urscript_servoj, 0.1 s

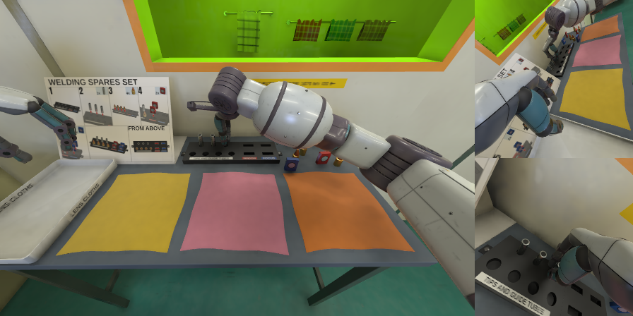R joints 113 24 -69 103 45 -93 65, 803 53 52, 1 0 -100, 100 7 1, 5, tips 22 45 153, 30 69 154, 5 73 154. L joints 116 94 -59 117 115 -73 -24, 567 447 182, 0 0 -100, -66 75 0, 50, tips 21 -23 153, 30 -93 155, 5 -93 154. Torso joints 244. Base. Head 0 40. Camera 273 0 400, 77 0 -64, 0 -100 0
servoj([1.9736, 0.4226, -1.2038, 1.8063, 0.7813, -1.6181, 1.1358]) # right
rq_move(244) # right
set_thumb([0.022, 0.045, 0.153]) # right
set_index([0.030, 0.069, 0.154]) # right
set_middle([0.005, 0.073, 0.154]) # right
servoj([2.0302, 1.6364, -1.0290, 2.0378, 2.0001, -1.2764, -0.4175]) # left
rq_move(148) # left
set_thumb([0.021, -0.023, 0.153]) # left
set_index([0.030, -0.093, 0.155]) # left
set_middle([0.005, -0.093, 0.154]) # left
set_torso([0.244])
set_base([0.000, 0.000, 0.0000])
set_head([0.0016, 0.6997])

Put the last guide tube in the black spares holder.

rq_move(255) # right
set_thumb([0.021, 0.054, 0.150]) # right
set_index([0.030, 0.067, 0.153]) # right
set_middle([0.006, 0.066, 0.151]) # right
